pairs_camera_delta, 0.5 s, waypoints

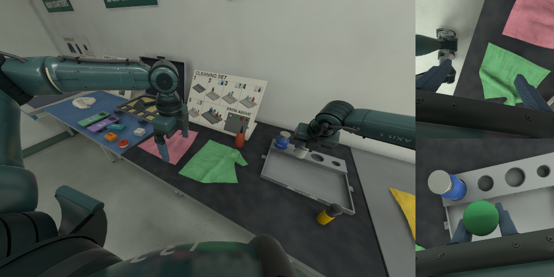R 375 32 539, 24 43 87, 87 30 -38, 37. L -101 21 449, -2 77 63, 36 -59 73, 110. Base. Camera 476, 0 -77 -64

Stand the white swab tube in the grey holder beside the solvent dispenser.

R: position x=+43 y=-27 z=+51 rotation rx=+0.3 ry=-6.1 rz=-5.5 grip=-8 | L: position x=+0 y=+0 z=+0 | base forward=+0 left=+0 turn_left=+0.0
